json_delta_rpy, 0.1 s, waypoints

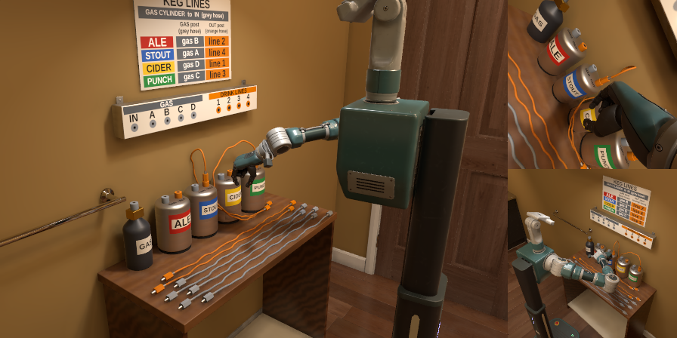R 555 -218 209, 23 -22 -95, 92 36 14, 12, tips 15 28 124, 15 66 126, 6 44 74, -10 40 66, -22 39 59. Base. Camera -152 961 727, 46 -83 -32, -87 -49 1

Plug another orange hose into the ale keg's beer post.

{"arm": {"position": {"x": 0.2, "y": 53.1, "z": -8.4}, "rotation": {"roll": 6.8, "pitch": 3.0, "yaw": -3.3}, "thumb": {"thumb_x": -0.5, "thumb_y": 0.1, "thumb_z": -0.6}, "index": {"index_x": -0.1, "index_y": 0.7, "index_z": -1.0}, "middle": {"middle_x": -0.1, "middle_y": -0.4, "middle_z": 0.1}, "ring": {"ring_x": -0.1, "ring_y": 0.1, "ring_z": -0.5}, "little": {"little_x": 0.6, "little_y": 1.0, "little_z": -1.3}}, "base": {"forward": -0.6, "left": 0.7, "turn_left": 0.0}}
